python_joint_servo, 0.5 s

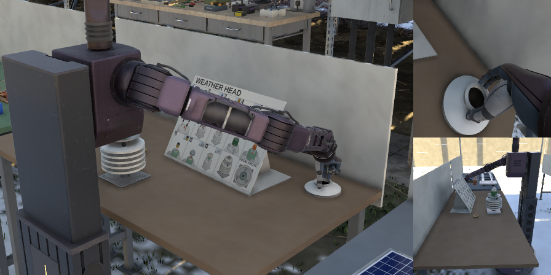R joints 60 44 -79 56 81 -31 -5, 624 -292 33, 3 1 -100, 96 26 3, 52, tips 13 4 105, 20 69 105, 5 68 106, -9 34 56, -18 33 50. Torso joints 759. Base. Camera -744 -1152 791, 66 66 -36, 70 -71 -1
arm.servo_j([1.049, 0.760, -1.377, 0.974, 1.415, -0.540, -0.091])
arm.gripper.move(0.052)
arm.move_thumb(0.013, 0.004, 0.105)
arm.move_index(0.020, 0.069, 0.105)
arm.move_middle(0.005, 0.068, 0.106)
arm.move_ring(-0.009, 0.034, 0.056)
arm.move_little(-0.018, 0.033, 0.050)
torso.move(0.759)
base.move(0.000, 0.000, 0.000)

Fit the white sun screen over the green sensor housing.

arm.servo_j([1.072, 0.788, -1.379, 1.028, 1.384, -0.568, -0.042])
arm.gripper.move(0.034)
arm.move_thumb(0.013, 0.017, 0.104)
arm.move_index(0.019, 0.061, 0.104)
arm.move_middle(0.005, 0.061, 0.103)
arm.move_ring(-0.009, 0.034, 0.051)
arm.move_little(-0.017, 0.034, 0.046)
